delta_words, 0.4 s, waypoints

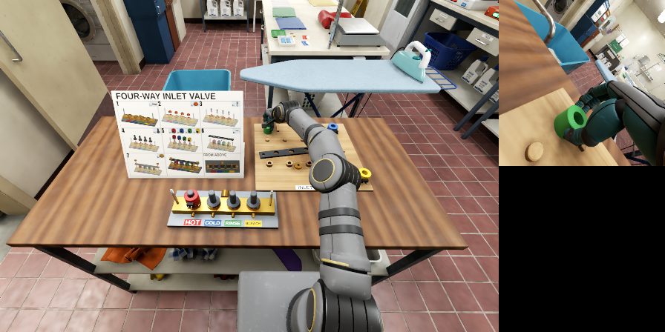R 82 578 726, -5 98 17, -26 -18 95, 35, tips 13 15 104, 20 62 105, 6 63 105. Base. Camera 1481, 0 76 65, 100 0 0

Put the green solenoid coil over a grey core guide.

R right 3 up 75 near 11 cw 10 close 14t500508499i499494500m499494499 B500500500
